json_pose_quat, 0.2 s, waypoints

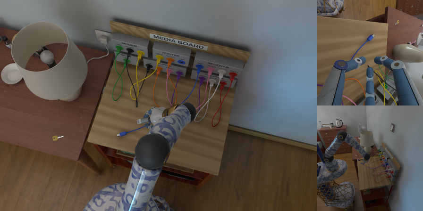R 488 3 899, 3 63 -78, 62 60 50, 23, tips 0 -20 146, 17 10 147, -17 10 147. Base. Camera 92 -105 2248, 33 4 -94, 12 -99 0
{"arm": {"position": [0.488, 0.003, 0.899], "rotation": [0.098, -0.315, -0.889, -0.317], "gripper": 0.023, "thumb": [0.000, -0.020, 0.146], "index": [0.017, 0.010, 0.147], "middle": [-0.017, 0.010, 0.147]}, "base": [0.000, 0.000, 0.000]}

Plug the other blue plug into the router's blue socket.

{"arm": {"position": [0.472, 0.024, 0.878], "rotation": [0.208, -0.265, -0.889, -0.309], "gripper": 0.024, "index": [0.017, 0.009, 0.147], "middle": [-0.017, 0.009, 0.146]}}
